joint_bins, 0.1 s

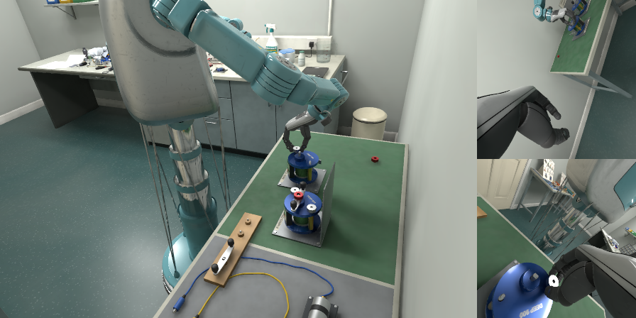R joints 45 46 -71 76 99 -81 -115, 340 -275 101, 0 -1 -100, -71 70 0, 16, tips 15 31 124, 24 63 125, 6 61 124. L joints 44 67 -64 104 73 -35 -39, 459 297 210, 31 14 -94, -42 91 0, 11, tips 16 -28 124, 16 -65 125, 6 -43 74. Torso joints 492. Base. Camera -105 -1093 656, 24 81 -53, 94 -33 -9

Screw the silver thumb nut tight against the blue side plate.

123 139 127 138 136 153 150 2 128 128 128 128 128 128 128 128 128 128 128 128 128 128 128 128 29 128 128 128 128 128 128 128 128 128 128 128 128 128
